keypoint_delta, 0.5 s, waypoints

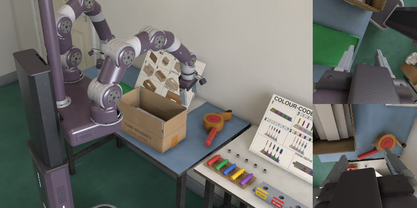R 164 1012 1648, 9 99 13, 55 -16 82, 94. L -262 1012 1799, -10 98 -14, -55 -18 -82, 55. Base. Camera 2014, 0 54 84, 100 0 0

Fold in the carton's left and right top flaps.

R500500500500500500500500500 L500500500500500500500500500 B487500425
